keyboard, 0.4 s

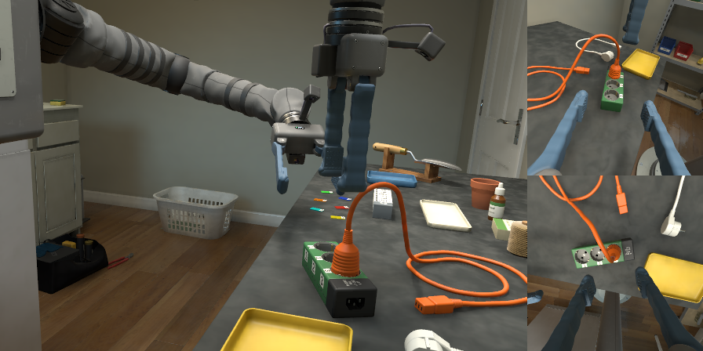R 104 109 544, 1 100 1, 16 0 -99, 64. L 91 168 728, 14 41 -90, -99 -1 -15, 86. Camera 284, 1 21 98, 100 -6 0

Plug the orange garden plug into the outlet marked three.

R> a32 r18 s7
